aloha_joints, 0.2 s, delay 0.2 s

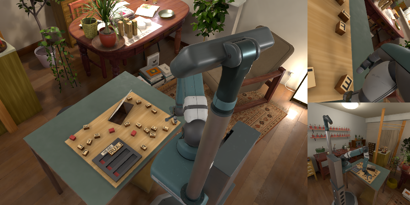R joints 46 59 127 -43 -15, 362 -302 63, -9 -13 -99, 83 -56 -1, 29, tips 15 17 125, 15 77 125, 7 43 74. Torso joints 800. Base. Camera -179 559 1247, 45 -53 -72, -75 -66 3
[0.799, 1.023, 2.209, -0.744, -0.260, 0.30, 0.015, 0.017, 0.125, 0.015, 0.077, 0.125, 0.007, 0.043, 0.074, 0.800, 0.000, 0.000, 0.000]

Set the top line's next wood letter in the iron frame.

[0.806, 1.041, 2.198, -0.760, -0.261, 0.30, 0.015, 0.016, 0.125, 0.015, 0.077, 0.125, 0.007, 0.043, 0.073, 0.800, 0.000, 0.000, 0.000]
